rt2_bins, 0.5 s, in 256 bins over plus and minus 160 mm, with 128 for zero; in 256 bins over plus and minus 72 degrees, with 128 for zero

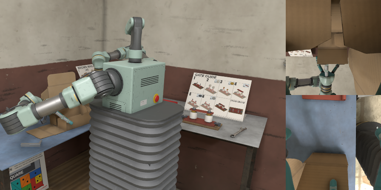R 432 -196 145, 5 -14 -99, -86 49 -11, 142, tips 0 -93 140, 80 46 140, -80 46 141. L 464 58 96, 0 -91 -41, 87 20 -46, 142, tips 0 109 127, 97 -56 127, -95 -55 129. Base. Camera -713 1006 590, 54 -80 -25, -82 -57 6

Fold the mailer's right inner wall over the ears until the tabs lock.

0 122 152 122 124 128 125 25 128 143 134 109 117 136 148 117 136 128 128 128 128 128 128 0 128 127 128 126 129 129 128 128 128 128 128 128
